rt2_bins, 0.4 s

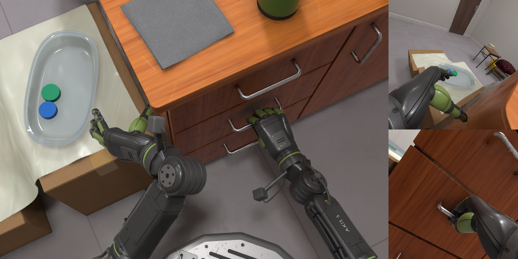R 500 114 402, 45 45 -77, 54 55 64, 0, tips 14 48 122, 21 53 126, 4 48 124, -12 48 122, -28 58 109. L 363 367 615, 78 35 -51, 48 -87 13, 96, tips 15 12 123, 21 -106 124, 4 -106 125, -13 -107 122, -28 -104 102. Camera 107 124 1485, 29 11 -95, 33 -94 -1

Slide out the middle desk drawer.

0 127 127 129 128 128 128 255 128 128 128 129 127 127 128 128 128 128 128 128 128 128 128 128 128 128 128 128 128 0 128 128 128 128 128 128 128 128 128 128 128 128 128 128 128
